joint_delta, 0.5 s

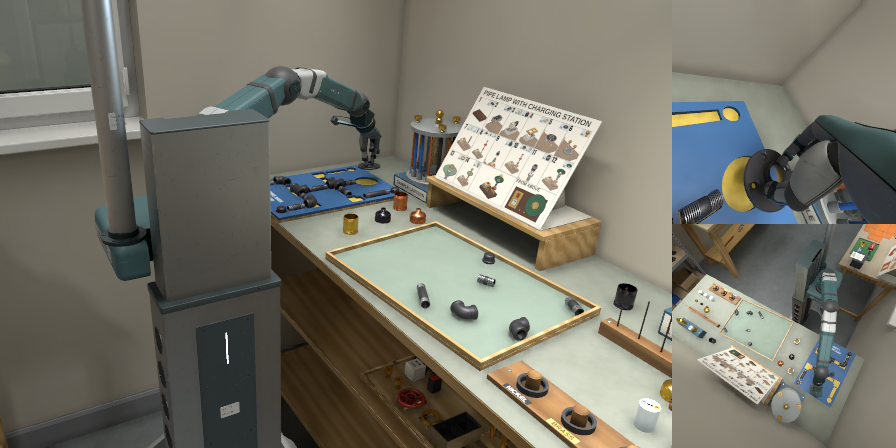R joints 66 64 50 31 -5, 381 -700 88, -6 0 -100, 47 -88 -3, 14, tips 14 25 124, 15 63 125, 6 45 63. Torso joints 664. Base. Camera -1264 369 743, 79 -45 -41, -49 -87 3

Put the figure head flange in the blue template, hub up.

R498516507476516486t500522493i504479492m500500500 B500500500
